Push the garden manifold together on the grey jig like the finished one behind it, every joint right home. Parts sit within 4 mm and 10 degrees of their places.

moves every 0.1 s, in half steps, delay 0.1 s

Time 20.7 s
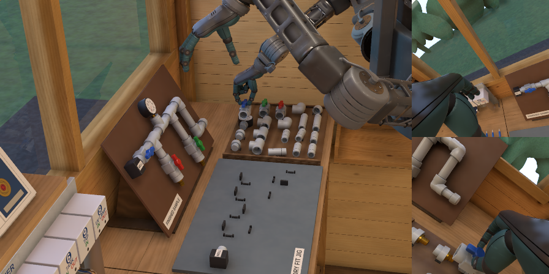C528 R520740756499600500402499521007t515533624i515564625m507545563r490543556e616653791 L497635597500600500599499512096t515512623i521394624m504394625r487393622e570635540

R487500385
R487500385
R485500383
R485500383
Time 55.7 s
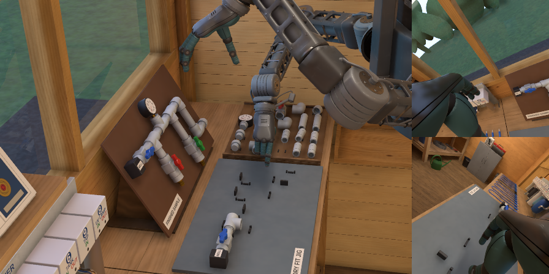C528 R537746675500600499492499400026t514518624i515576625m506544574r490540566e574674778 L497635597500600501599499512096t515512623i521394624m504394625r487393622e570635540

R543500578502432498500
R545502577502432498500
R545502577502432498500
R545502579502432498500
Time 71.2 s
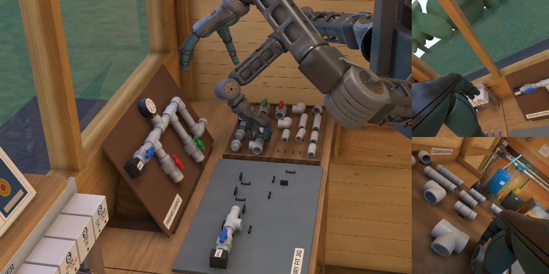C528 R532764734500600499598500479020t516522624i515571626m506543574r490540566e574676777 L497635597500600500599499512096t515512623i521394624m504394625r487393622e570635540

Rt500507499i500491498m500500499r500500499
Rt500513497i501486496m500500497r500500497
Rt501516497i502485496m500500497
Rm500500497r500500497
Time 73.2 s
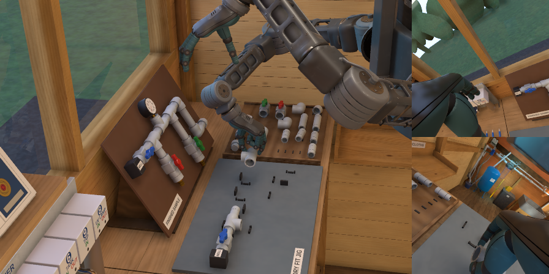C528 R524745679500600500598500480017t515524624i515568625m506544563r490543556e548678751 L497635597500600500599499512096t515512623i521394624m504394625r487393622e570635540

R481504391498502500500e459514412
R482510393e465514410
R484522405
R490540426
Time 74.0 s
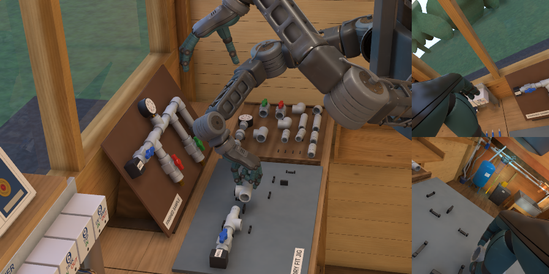C528 R519756650501600499598499479017t515524624i515568625m506544563r490543556e540685725 L497635597500600500599499512096t515512623i521394624m504394625r487393622e570635540

hold
hold
hold
R494504500
R486508501
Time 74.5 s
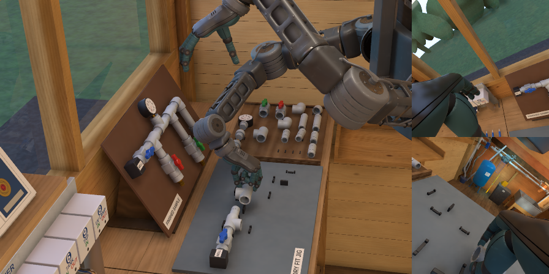C528 R519757650501600499598499479017t515524624i515568625m506544563r490543556e540686724 L497635597500600500599499512096t515512623i521394624m504394625r487393622e570635540

R480514499500502500500
R478516499
R480518501
R482518501
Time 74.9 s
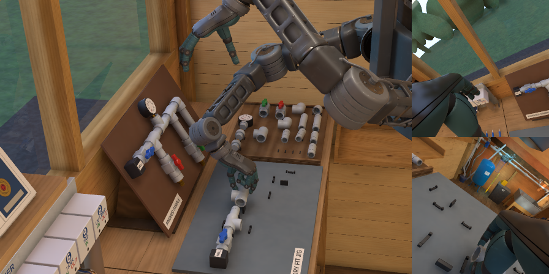C528 R515760650501600499597499478017t515524624i515568625m506544563r490543556e540688721 L497635597500600500599499512096t515512623i521394624m504394625r487393622e570635540

R488518501
R494516498
R498514498e500498492
R498510500
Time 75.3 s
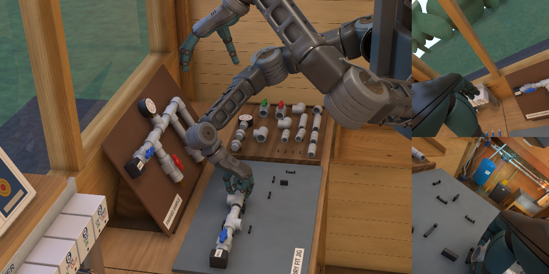C528 R513763650501600499598499478017t515524624i515568625m506544563r490543556e540689718 L497635597500600500599499512096t515512623i521394624m504394625r487393622e570635540

hold
R500502500
hold
hold
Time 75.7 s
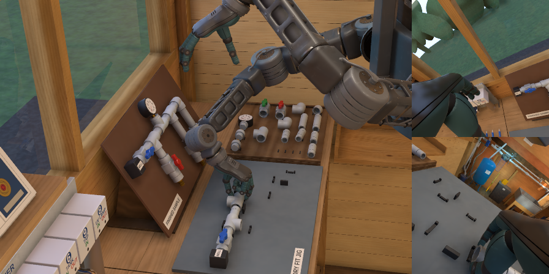C528 R513764650501600499598499478017t515524624i515568625m506544563r490543556e540688718 L497635597500600500599499512096t515512623i521394624m504394625r487393622e570635540

R500500500500502500500
R502500498
R502500496
R502500492
R500500492
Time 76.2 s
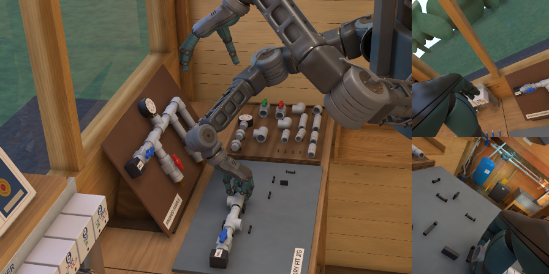C528 R513764649501600499597499477017t515524624i515568625m506544563r490543556e540689717 L497635597500600501599499512096t515512623i521394624m504394625r487393622e570635540

R497500490
R497500490
R497500488
R497500490
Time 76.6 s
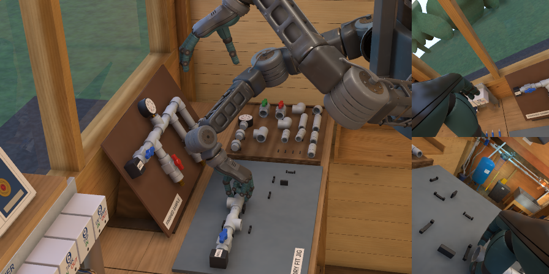C528 R513764647501600499597499477017t515524624i515568625m506544563r490543556e540689715 L497635597500600500599499512096t515512623i521394624m504394625r487393622e570635540

R497500490
R497500490
R497500490
hold
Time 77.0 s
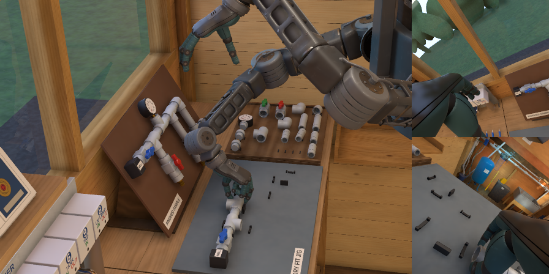C528 R512764646501600499597499477017t515524624i515568625m506544563r490543556e540689714 L497635597500600500599499512096t515512623i521394624m504394625r487393622e570635540

hold
R500500502
hold
hold
Rt502515496m500501500
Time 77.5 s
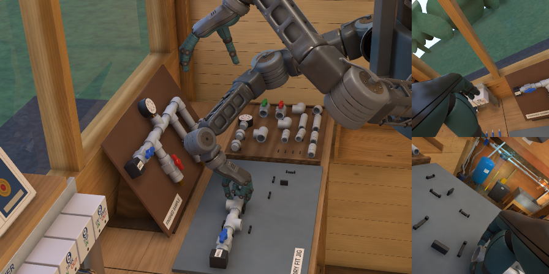C528 R512764645501600499597499477017t515524624i515568625m506544563r490543556e540689713 L497635597500600500599499512096t515512623i521394624m504394625r487393622e570635540

hold
Rt501511498i501489498
R500498502t500504499i500496499
Rt499499500i500501500m500499500
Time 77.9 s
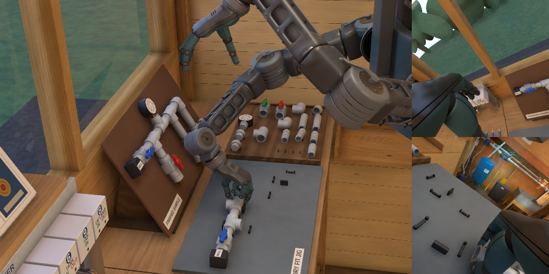C528 R512764645501600499597499477018t516524624i515568625m506545563r490543556e540689713 L497635597500600500599499512096t515512623i521394624m504394625r487393622e570635540

Rt500497500i501503500
Rt500495500i501505500
R502500500t500494500i500505500m500499505r500498504
Rt500497500m500499507r500497506
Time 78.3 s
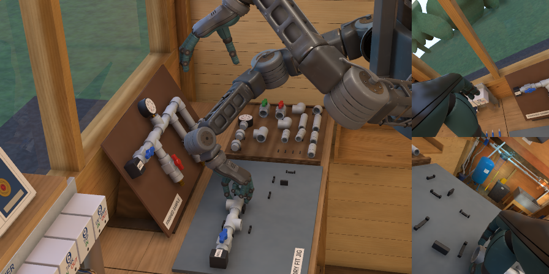C528 R512764645501600499597499477025t515519624i516574625m506544564r490543557e540689713 L497635597500600500599499512096t515512623i521394624m504394625r487393622e570635540

Rm500499507r500497507
Rm500500506r500499506
Rr500500504
R500496502m500501503
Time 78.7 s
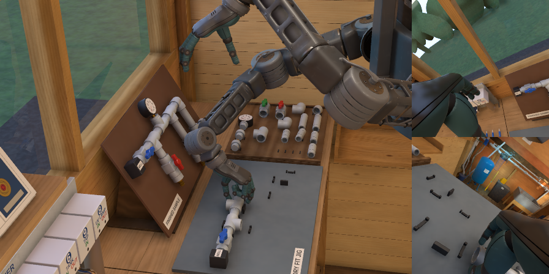C528 R512764645501600499597499477026t515518624i515575625m506543573r490540565e540689713 L497635597500600500599499512096t515512623i521394624m504394625r487393622e570635540

R500484502r500500501
R500468502
R500448502
R504434508e491466525
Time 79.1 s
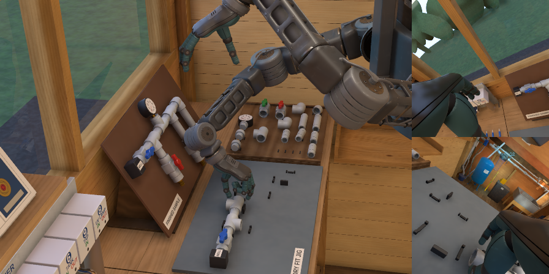C528 R513758646500600499597499477027t515518624i515575625m506544574r490540566e539687716 L497635597500600500599499512096t515512623i521394624m504394625r487393622e570635540

R514432533
R528440564
R539462590
R544482598e528484606
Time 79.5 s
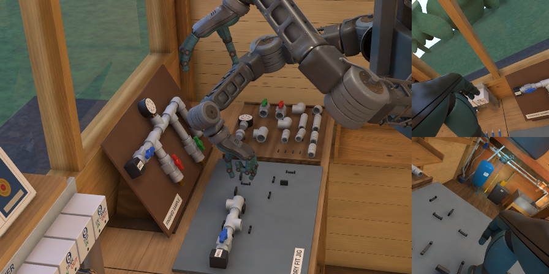C528 R516746655500600499597500477027t515518624i515575625m506544574r490540566e539681726 L497635597500600501599499512096t515512623i521394624m504394625r487393622e570635540

R546496601502498498500e534486598
R544500602e544488598
R544500602e550488593
R544502602
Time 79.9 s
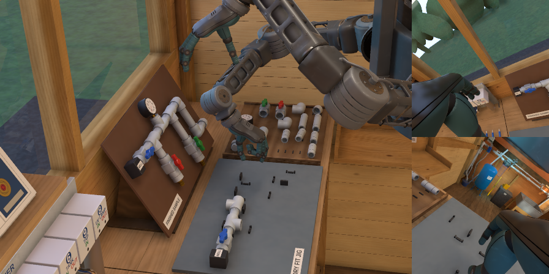C528 R525745676500600499598500478027t515518624i515575625m506544574r490540566e546678748 L497635597500600501599500512096t515512623i521394624m504394625r487393622e570635540

R544500602
R546502601
R546500601
R544500602
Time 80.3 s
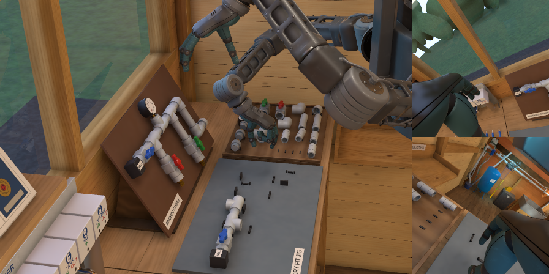C528 R536745700500600499598500478027t515518624i515575625m506544574r490540566e563675769 L497635597500600501599499512096t515512623i521394624m504394625r487393622e570635540

R544500600
R544500600
R544500602
R544502602
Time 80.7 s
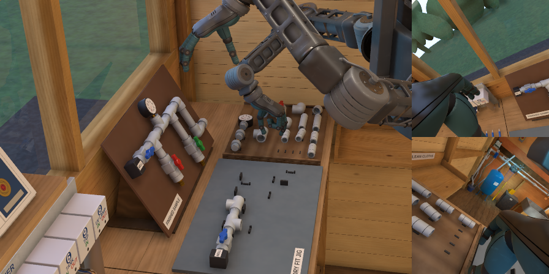C528 R544745721500600499598500478027t515518624i515575625m506544574r490540566e580672782 L497635597500600501599499512096t515512623i521394624m504394625r487393622e570635540

R546504601500498500500
R544508598
R537518586
R528528568
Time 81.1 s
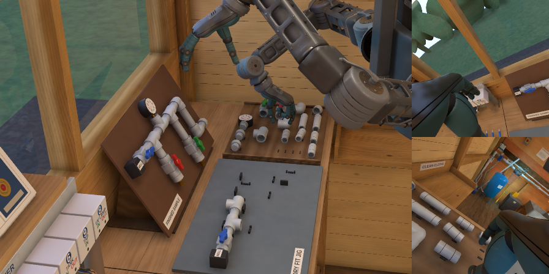C528 R553747740500600499598500479027t515518624i515575625m506544574r490540566e596667788 L497635597500600501599499512096t515512623i521394624m504394625r487393622e570635540

R519534543
R509534521
R502522506
hold
